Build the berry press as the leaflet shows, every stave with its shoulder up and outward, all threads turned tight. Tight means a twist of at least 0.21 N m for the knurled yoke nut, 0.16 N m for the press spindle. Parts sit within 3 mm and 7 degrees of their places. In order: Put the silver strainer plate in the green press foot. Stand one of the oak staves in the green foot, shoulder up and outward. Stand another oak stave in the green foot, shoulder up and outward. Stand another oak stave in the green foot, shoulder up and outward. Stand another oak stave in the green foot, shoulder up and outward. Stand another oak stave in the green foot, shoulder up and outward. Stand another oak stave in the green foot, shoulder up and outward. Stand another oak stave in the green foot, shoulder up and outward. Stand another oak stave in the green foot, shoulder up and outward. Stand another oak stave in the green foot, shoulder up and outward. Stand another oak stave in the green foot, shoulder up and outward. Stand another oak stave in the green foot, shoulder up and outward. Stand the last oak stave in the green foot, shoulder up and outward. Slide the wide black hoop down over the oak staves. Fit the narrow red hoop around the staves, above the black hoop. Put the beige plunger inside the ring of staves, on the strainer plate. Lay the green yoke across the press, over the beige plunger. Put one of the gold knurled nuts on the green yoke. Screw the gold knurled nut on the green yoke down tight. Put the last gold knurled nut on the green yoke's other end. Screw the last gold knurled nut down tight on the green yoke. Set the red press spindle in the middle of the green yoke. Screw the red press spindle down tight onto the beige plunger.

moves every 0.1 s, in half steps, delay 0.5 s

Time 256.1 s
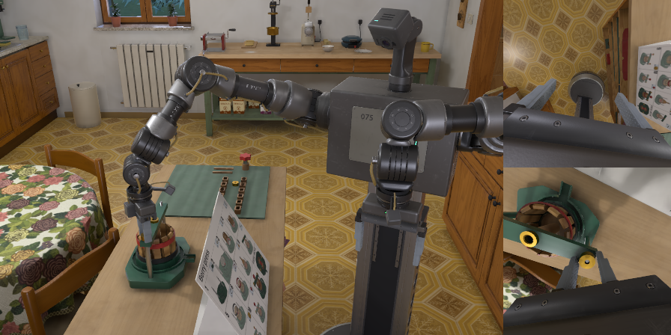C525 R422691542500600500568500427033e462582579 L571651461501600500412501547110e631575466

R500498500500388500500e500500497
R500500500500390500500e502498496
R500500500500390500500e500500500
R500500500500388500500
R500498500500412500500
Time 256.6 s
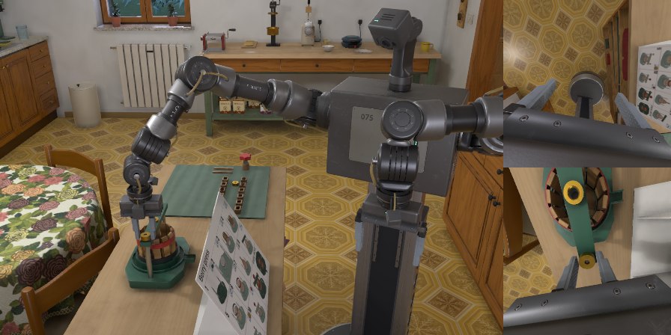C525 R422691542500600500598500520033e462582579 L571651461501600500412501547110e631575466

R501498499500458500500
R500500500500488500500
R500500500
R500500500500502500484
hold
